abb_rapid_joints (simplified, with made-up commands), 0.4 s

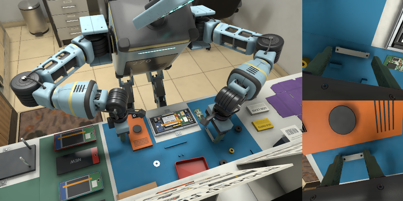R joints 122 54 -90 124 91 -90 -22, 429 -227 17, -1 0 -100, 100 3 -1, 41. L joints 134 31 -105 97 101 -80 -25, 531 135 29, 0 -1 -100, -100 -2 0, 78. Torso joints 341. Base. Camera 882 -269 770, -60 22 -77, 30 95 4
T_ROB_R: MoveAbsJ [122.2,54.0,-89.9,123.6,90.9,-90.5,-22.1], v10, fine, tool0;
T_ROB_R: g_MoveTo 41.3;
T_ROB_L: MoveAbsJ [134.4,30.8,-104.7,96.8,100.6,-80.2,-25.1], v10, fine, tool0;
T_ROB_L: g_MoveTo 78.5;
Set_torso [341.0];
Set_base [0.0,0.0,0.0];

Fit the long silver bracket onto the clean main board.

T_ROB_R: MoveAbsJ [123.3,53.8,-88.9,123.4,92.5,-91.7,-21.9], v20, fine, tool0;
T_ROB_R: g_MoveTo 31.6;
T_ROB_L: MoveAbsJ [134.1,30.8,-104.8,96.9,100.2,-79.9,-24.9], v10, fine, tool0;
